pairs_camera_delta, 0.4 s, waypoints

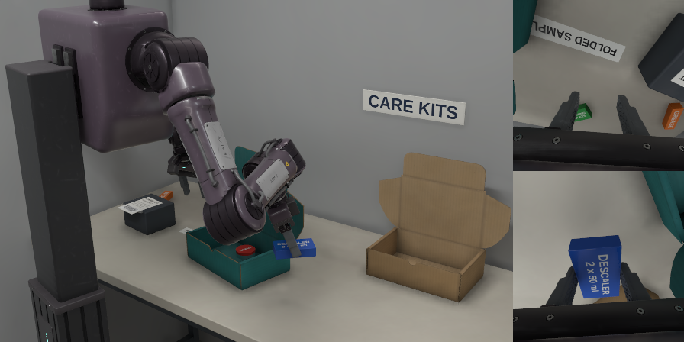R 86 176 1564, 37 86 34, -11 -32 94, 54. L -182 63 1974, 14 81 57, -90 -13 41, 50. Base. Camera 832, -3 -94 -33

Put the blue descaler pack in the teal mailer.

R: position x=-96 y=-14 z=+101 rotation rx=-0.7 ry=-20.6 rz=-6.6 grip=-3 | L: position x=-16 y=-39 z=+110 rotation rx=+2.3 ry=-10.1 rz=-5.4 | base forward=+0 left=+0 turn_left=+0.0
